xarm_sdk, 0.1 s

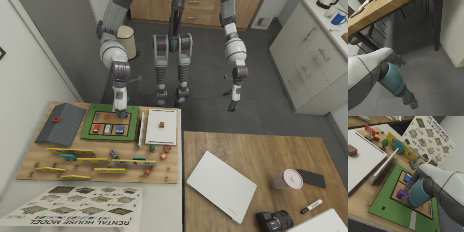R 412 -383 817, -2 -9 -100, 97 -26 1, 6, tips 21 41 153, 24 78 155, 9 55 79. L 304 390 621, -14 -9 -99, -99 -3 15, 119, tips 22 14 152, 30 -130 154, 6 -130 154. Base. Camera 964 -267 1661, -49 17 -85, 20 98 8
right.set_servo_cartesian([412.4, -383.3, 817.3, 179.7, 5.0, 75.1])
right.set_gripper_position(40)
right.move_thumb(21.1, 40.7, 153.3)
right.move_index(23.6, 78.2, 154.9)
right.move_middle(9.1, 55.4, 78.7)
left.set_servo_cartesian([304.0, 390.4, 621.1, 171.6, -4.9, -87.6])
left.set_gripper_position(850)
left.move_thumb(21.5, 13.6, 151.9)
left.move_index(29.9, -129.6, 153.6)
left.move_middle(5.8, -130.1, 154.5)
base.move(0.0, 0.0, 0.0)

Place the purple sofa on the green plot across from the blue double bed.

right.set_servo_cartesian([411.6, -384.4, 814.9, 179.8, 5.5, 75.1])
right.set_gripper_position(0)
right.move_thumb(22.3, 49.8, 150.6)
right.move_index(25.3, 68.6, 151.9)
right.move_middle(9.1, 55.4, 78.6)
left.set_servo_cartesian([303.9, 390.7, 620.7, 171.5, -4.9, -87.5])
